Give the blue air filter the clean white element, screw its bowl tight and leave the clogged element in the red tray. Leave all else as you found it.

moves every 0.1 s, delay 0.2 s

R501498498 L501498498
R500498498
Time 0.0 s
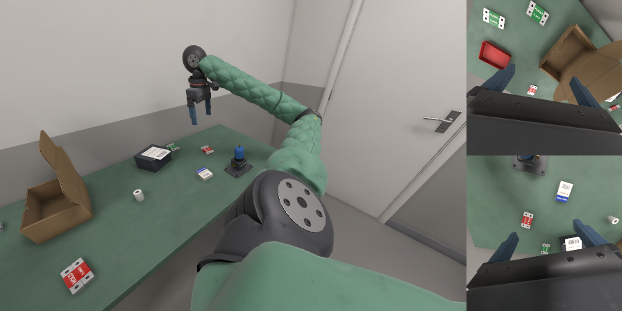C535 R468561412500600500465500406110e582560405 L337551318500600500535500594110e349511192 E430535

L500499498
R499498498 L499499498 B499499500
R498498497 L498499497 B498498500
R498498497 L498498497 B497497500
R498498497 L498498497 B497497500
R497498497 L497498497 B497497500
R495498496 L495499496 B496496500
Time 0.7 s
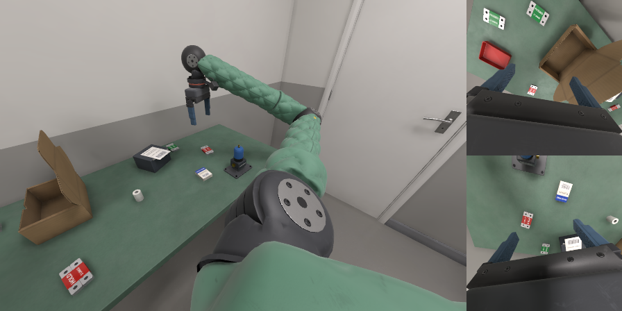C534 R467560412500600500465500406110e581559406 L336551317500600500535500594110e350512192 E430535

R494498495 L494499495 B495495500
R494498495 L494498495 B495495500
R494498496 L494498495 B494495500
R493498495 L493498495 B494494500
R492498494 L493498494 B493493500
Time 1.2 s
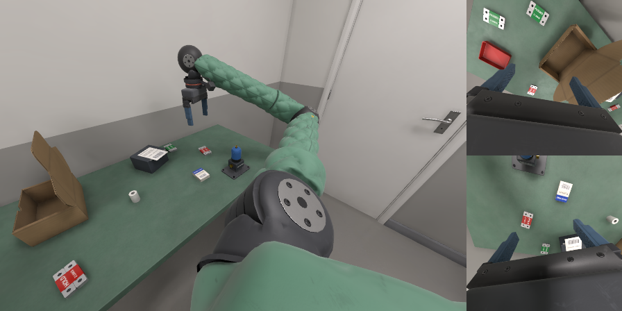C534 R464560410500600500465500406110e578558407 L333551316500600500535500594110e349512191 E430535

R491498494 L491498494 B493493500
R492498494 L491499494 B493492500
R490498494 L490499493 B492492500
R490499494 L490499494 B491492500
R490498493 L490498493 B491491500
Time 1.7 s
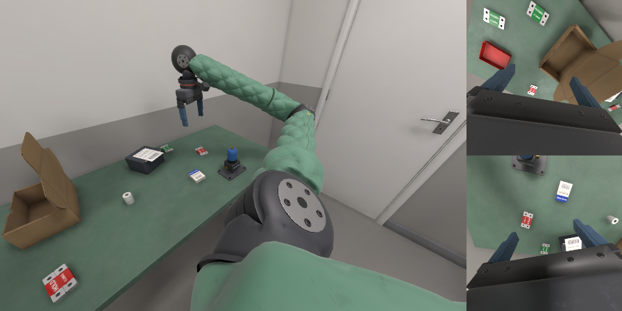C534 R459560408500600500465500406110e575556409 L328551314500600500535500594110e349513189 E430535

R489498493 L490498493 B491490500
R488498493 L489498493 B490490500
R488498493 L488499493 B490491500
R488498492 L488499492 B490490500
R487498491 L487498492 B489489500
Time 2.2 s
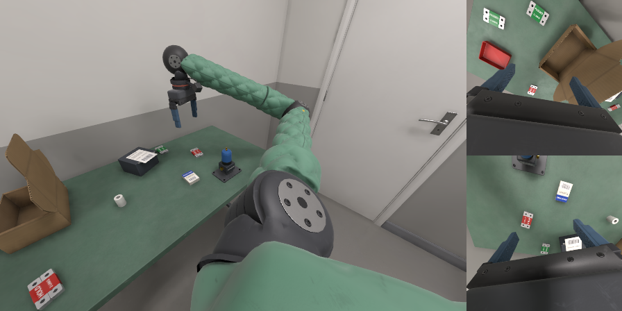C535 R452561405500600500465500406110e569553412 L321551311500600500535500594110e349514187 E430535

R487498493 L487498493 B489489500
R488498493 L488498492 B489489500
R486498492 L487499491 B489489500
R486498491 L485499491 B488489500
R486498491 L486498492 B488489500
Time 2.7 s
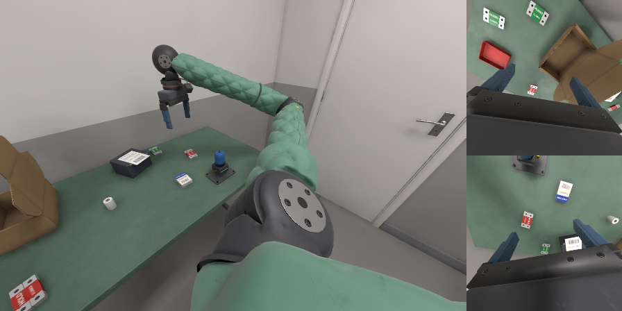C534 R445561402500600500465500406110e562550414 L314551307500600500535500594110e349515186 E430535

R485498490 L486499491 B488488501
R486498491 L486498491 B488488500
R486499492 L485499492 B488488500
R486499492 L486498492 B488488500
R485498491 L486498491 B488488500
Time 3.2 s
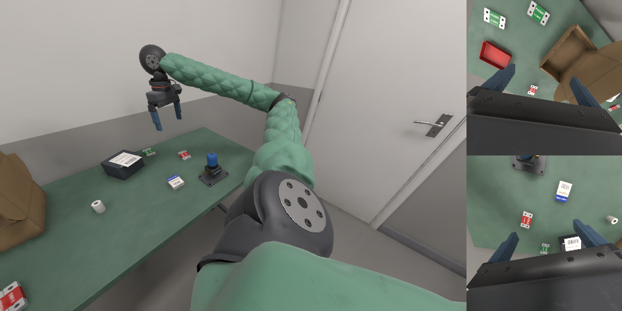C534 R437560398500600500465500406110e555547416 L306551304500600500535500594110e348515185 E430535

R485497491 L486498491 B487487500
R486498491 L486498491 B488488500
R486498491 L486498491 B488488500
R485498491 L485499491 B488488500
R485498492e478496503 L485499492e501501511 B488488500
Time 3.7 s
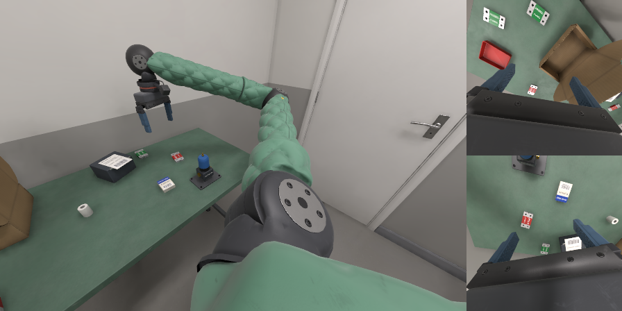C534 R428561394500600500465500406110e547542418 L297551299500600500535500594110e348516184 E430535

R486498492 L486498492 B488488500
R486499491 L486497491 B488488500
R487498492 L488498492 B488489500
R486498492 L486499491 B488489500
R487497492 L487499491 B489489500
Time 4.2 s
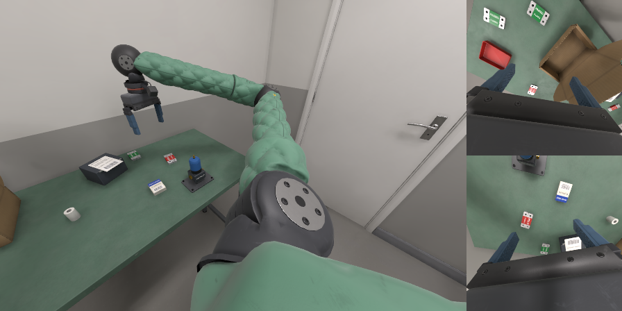C534 R421561390500600500465500406110e539540419 L289551296500600500535500594110e348516184 E430535

R487498492 L487499492 B489489500
R487499492 L488499493 B489489501
R488498493 L488498493 B490490500
R488498493 L488498492 B490490500
R488498492 L489498493 B490490500
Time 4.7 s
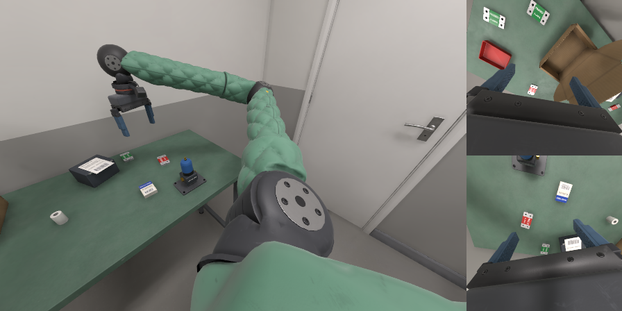C534 R412561386500600500465500406110e531536419 L281551292500600500535500594110e348517186 E430535

R490498493 L490498493 B491491500
R490497493 L490498493 B492492500
R490498493 L490499493 B492492500
R491498494 L491499494 B492492500
R492498495 L492499494 B492492500
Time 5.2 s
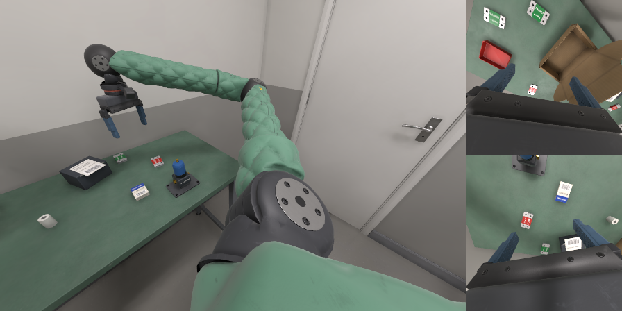C534 R406560384500600500465500406110e524534419 L275551289500600500535500594110e348517186 E430535

R492498495 L493498494 B493493500
R493498495 L493498495 B494493500
R493498494 L493498495 B494494500
R493499495 L495499496 B494495500
R494498495 L495499494 B495495500
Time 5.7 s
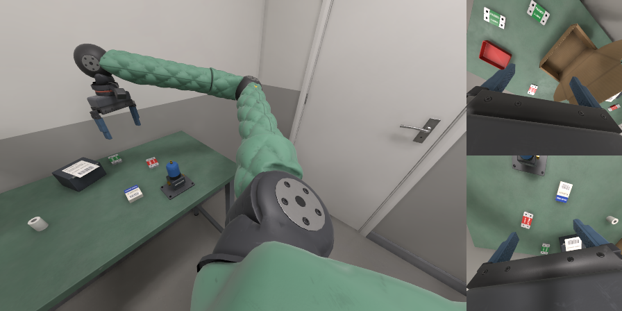C534 R401560381500600500465500406110e519532419 L270551287500600500535500594110e348517189 E430535

R496498496 L496498495 B496496500
R496498496 L496499497 B496496500
R496498496 L497499497 B496496500
R498498497 L498498497 B497497500
R499498497 L499498497 B498498500
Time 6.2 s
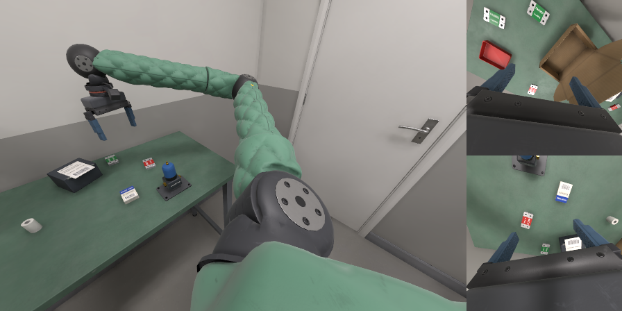C534 R398561380500600500465500406110e516531419 L267551286500600500535500594110e348518189 E430535

R498498497 L499499497
B499499500
L500499497
hold
hold
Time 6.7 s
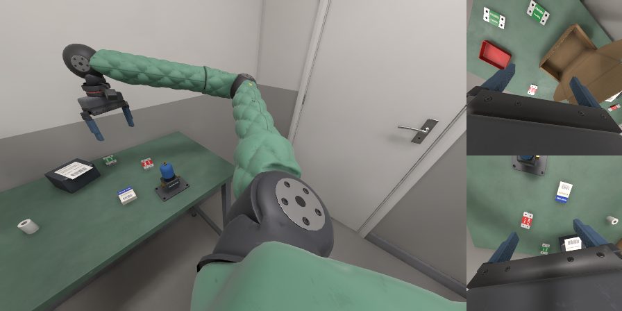C534 R397561379500600500465500406110e515530419 L266551285500600500535500594110e348518190 E430535

hold
hold
L502499498 E505500
E523499
E553497
E587495
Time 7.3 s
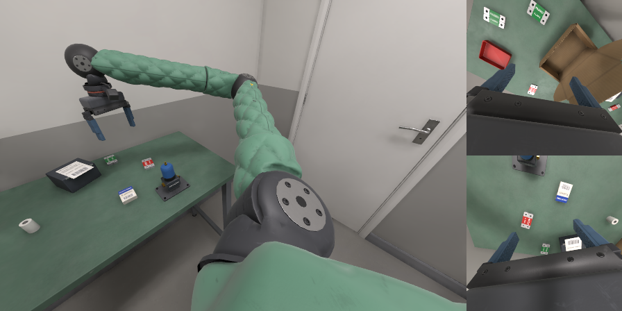C534 R401561382500600500463500407110e520530418 L267551291500600500537500593110e347518194 E432535

E616494
E636493
E641493
E633494
E612495
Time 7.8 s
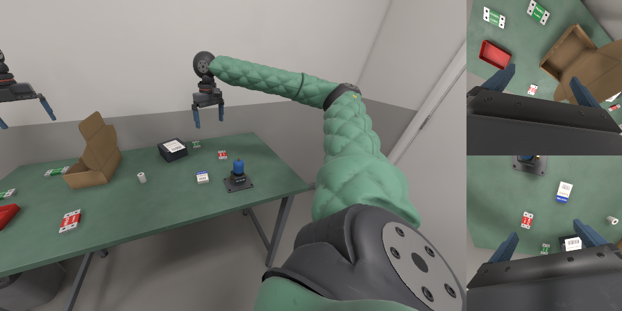C533 R492561411500600500421500439110e613531383 L330551400500600500579500561110e350518275 E462533

E582496
E547497
hold
hold
hold
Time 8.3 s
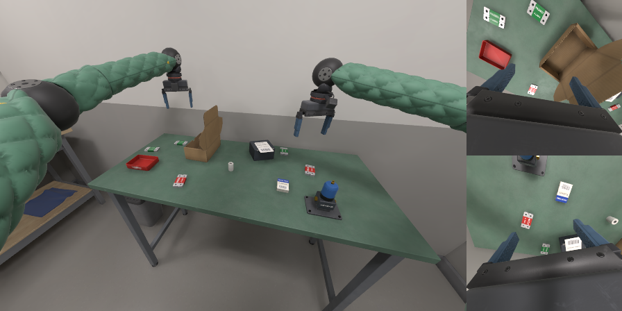C532 R581562393500600500401500484110e673531309 L435552461500600500599500515110e392519342 E491531

hold
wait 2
R503502483500504500500e504496492 L498500482
R506507466500508500494e512495478 L497502464500500500496
R508508454501510500500e515496470 L496501451
R510510449500511500491e517498465 L497501445500500499494
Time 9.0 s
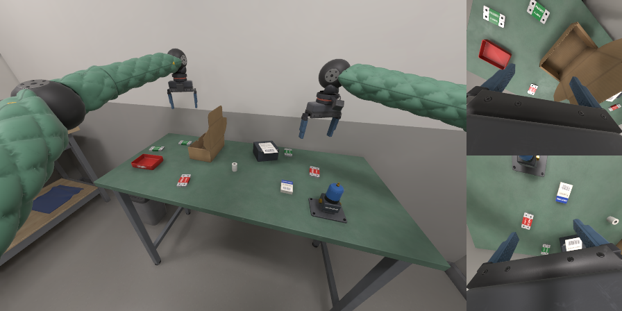C532 R584563387500600500401500489110e677530301 L436553456499600500599501515110e383519338 E491531

R511511449499511500500e516503466 L499503446
R511514452499511500496 L501506448
R510521459500512500500 L506507449
R508528465499513500500 L510508448
R504529477499511500500 L517508449499500500492e483502487
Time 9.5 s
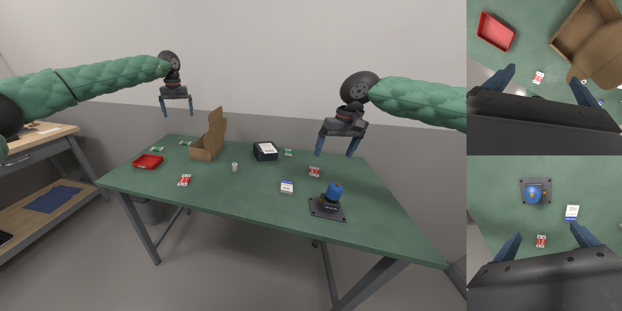C531 R589569364500600500400500508097e686534285 L436555432500600501599500515110e364520329 E491531

R501526489500508499500 L523508450499500500491
R500515496500504500500 L529508455
R499505498500501500497 L535510459
R499499499500500500497 L540509465
L545510469500500499495e518501515
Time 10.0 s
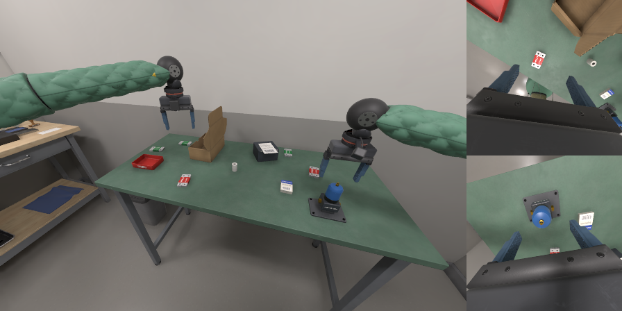C531 R591583354500600500403500525097e690544276 L447560406499600501599501515095e354521321 E491531

L549510475e524499519
L549508480e529500522
L549509482e532501523
L549510483499500500496
L550509483
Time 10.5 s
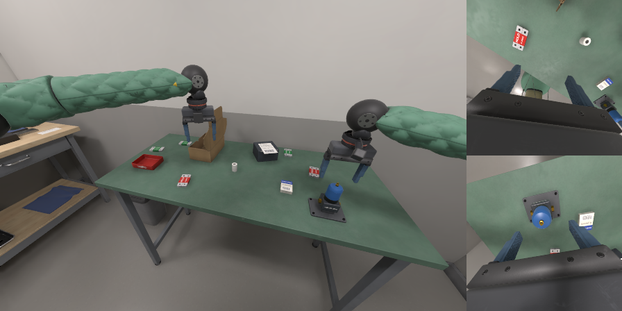C531 R591584354500600500403500525094e690544276 L475566390500600501599500515090e366519330 E491531

L550508483500500499500
L550508483e538502521
L550509484501500499495e540501520
L551509483e543503520
L549509484e545504519
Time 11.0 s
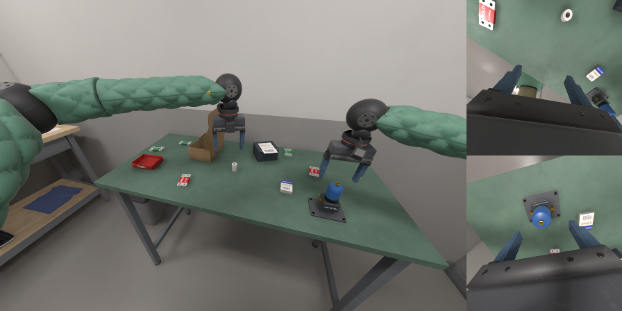C531 R591584354500600500403500525094e689543276 L500572382500600500599500515086e381519338 E491531

L541507487
L529505490
L515502493
hold
hold
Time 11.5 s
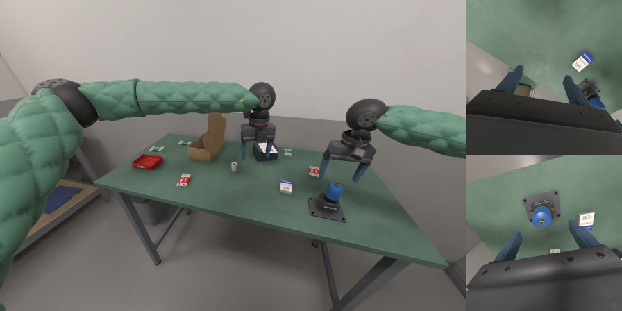C531 R591584354500600500403500525094e689543276 L524576375500600500599500515081e400519346 E491531

hold
R500498499
hold
R500498498
R499497498 L499497498
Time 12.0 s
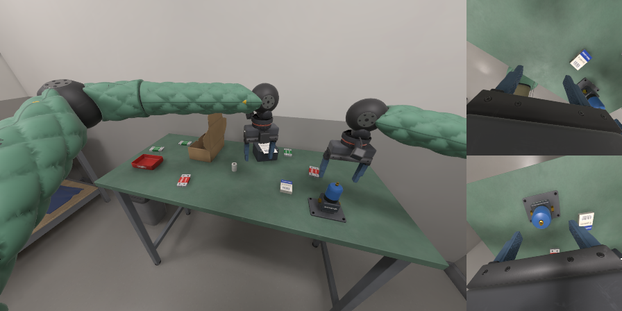C531 R591583354500600500403500525094e689543276 L525577374500600501599500515081e401519347 E491531

hold
hold
hold
hold
R500511495500500500489
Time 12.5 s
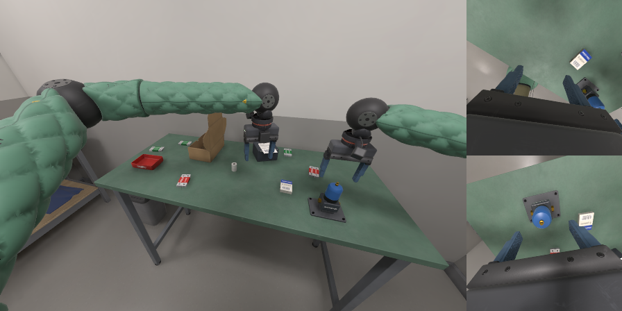C531 R591583354500600500403500525094e689543276 L525576374500600501599500515081e401519347 E491531

R500523492500500500477
R500528493
R499528495500500500483
R499525497
R499520498
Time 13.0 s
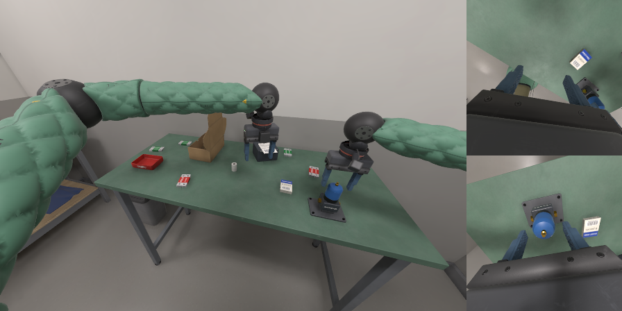C531 R591593352500600500403500525063e690546274 L525576374500600501599500515081e401519347 E491531

R499511498e498497502
hold
hold
R500499499500500500460
R500498499500500500460
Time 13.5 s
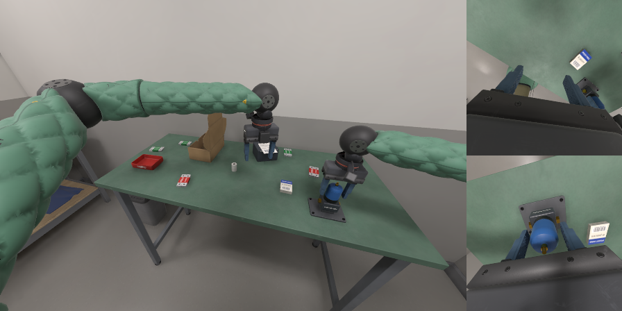C531 R591601351500600500403500525062e690547273 L525576374500600501599500515081e401519347 E491531

R499498499500500500460
R499498499500500500460
R499498499500500500490
R499498499500500499490
R499498499500500500490
hold
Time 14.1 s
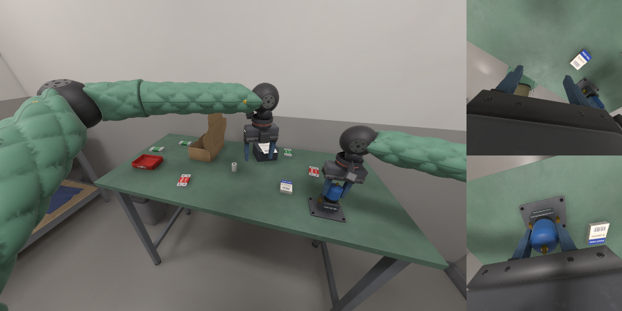C531 R591601351500600500403500525046e690547273 L525576374500600501599500515081e401519347 E491531

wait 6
R498498499
hold
hold
hold
R498498498500492500500
R498498498500482500500
R498498499500471500500
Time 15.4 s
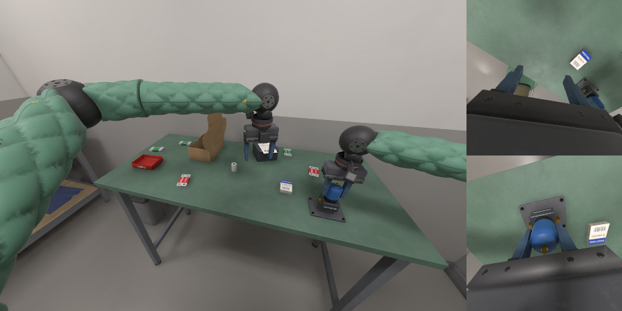C531 R591601351500600500402500521046e690547274 L525576374500600501599500515081e401519347 E491531

R498498499500462500500
R498498499500454500500
R498498499500447500500
R498498498500446500500
R498498498500446500500
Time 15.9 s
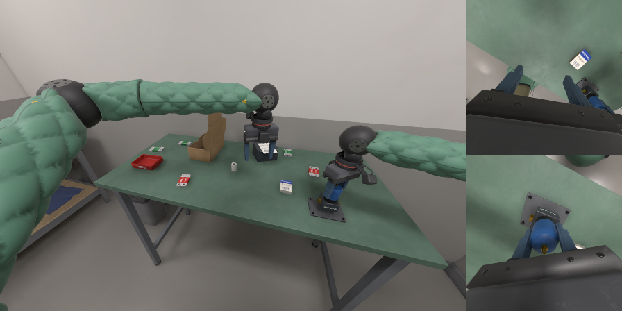C531 R591601351500600500414500449046e690546274 L525576374500600501599500515081e401519347 E491531

R497498498500445500500
R497498498500446500500e499500505
R497498498500445500500
R497498498500444500500
R497498498500446500500
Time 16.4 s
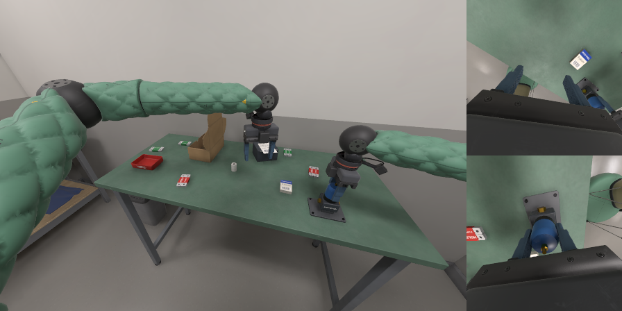C531 R591601351500600500489500401046e689547274 L525577374500600501599500515081e401519347 E491531

R497498498500446500500
R497498497500446500500
R497498497500446500500
R497498497500446500500
R497498497500445500500
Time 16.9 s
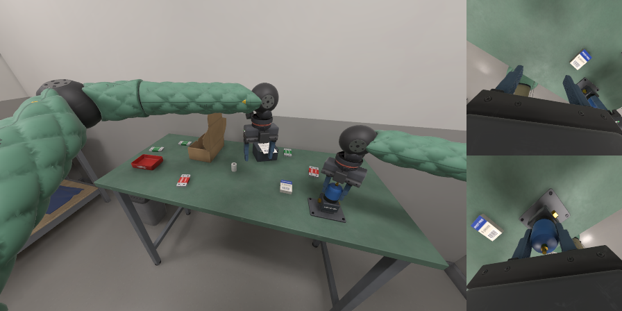C531 R591601351500600500585500447046e690546274 L525577374500600500599500515081e401519346 E491531

R498498497500444500500e499502504
R498498497500446500500
R498498497500446500500
R498498497500448500500
R498498497500468500500
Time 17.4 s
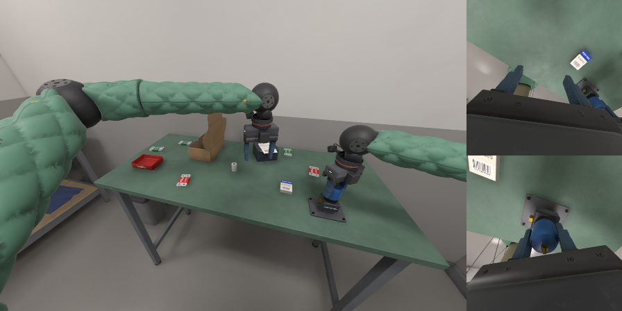C531 R591601351500600500589500546046e690547273 L525576374500600501599500515081e401519346 E491531

R498498497500489500500
hold
hold
R499498499
hold
hold
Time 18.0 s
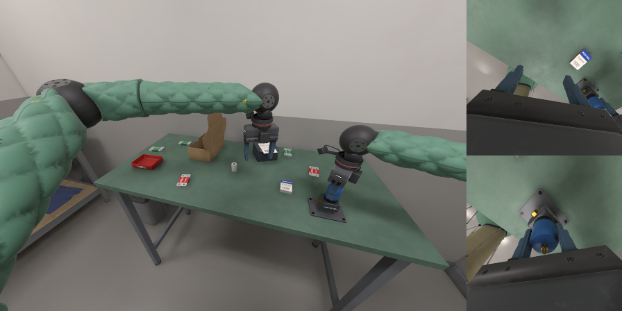C531 R591601351500600500573500569046e690547274 L525576374500600501599500515081e401519346 E491531

hold
R499498498500500500511 L499499499
hold
hold
hold
R499499499500508500500
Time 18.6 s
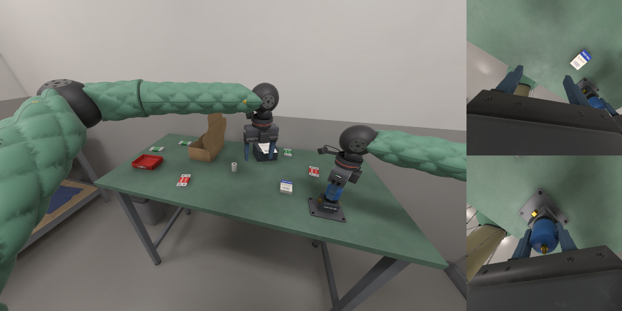C531 R591601352500600500573500569057e690547274 L525577374500600500599500515081e401519347 E491531

R499499498500528500500
R499498498500545500500
R499498498500551500500
R499498498500551500500
R499498499500551500500
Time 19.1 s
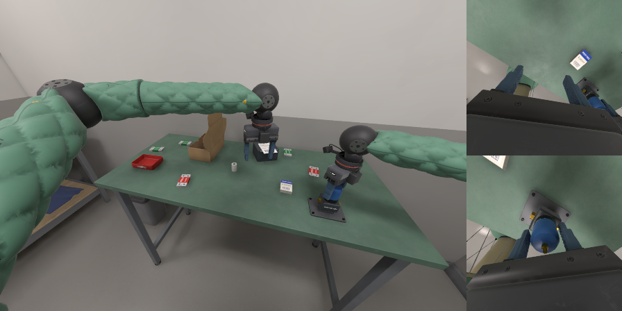C531 R591601351500600500593500536057e690547274 L525577374500600501599500515081e401519347 E491531

R499499499500553500500
R499498499500551500500
R499498498500552500500e499500504
R500498498500552500500
R500499499500553500500
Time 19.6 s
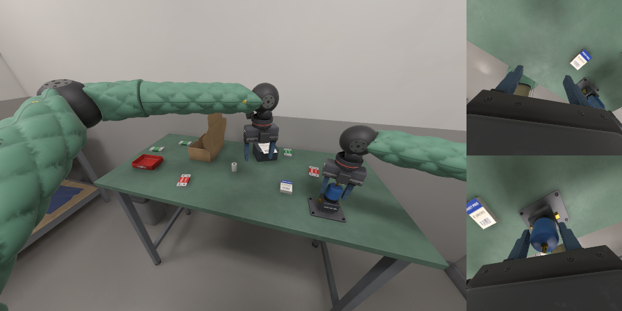C531 R591601351500600500576500435057e690547273 L525576374500600501599500515081e401519347 E491531

R499498499500551500500
R499498499500552500500
R499498499500552500500
R499498499500553500500
R499498498500552500500e498499505
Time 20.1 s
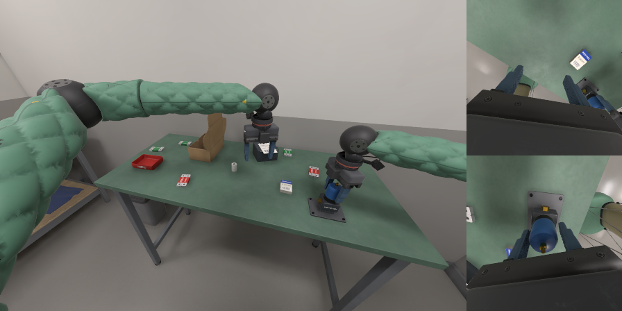C531 R591601351500600500486500401057e690547273 L525577374500600501599500515081e401519347 E491531

R499499498500552500500
R499499499500551500500
R499498499500551500500
R499498498500552500500
R499498499500552500500
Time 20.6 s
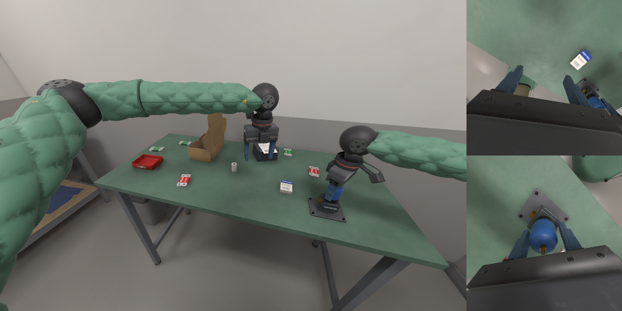C531 R591601351500600500414500449057e690546274 L525576374500600501599500515081e401519347 E491531

R499498499500552500500
R499499499500553500500e500501504
R499498499500551500500
R500499498500553500500
R500498499501552500500
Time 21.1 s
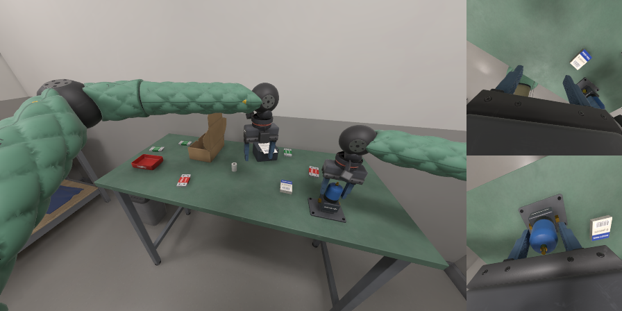C531 R591601351500600500410500544057e690546274 L525577374500600501599500515081e401519347 E491531

R499498499501544500500
R499498498500523500500
hold
R499498499
R499498499500500500460
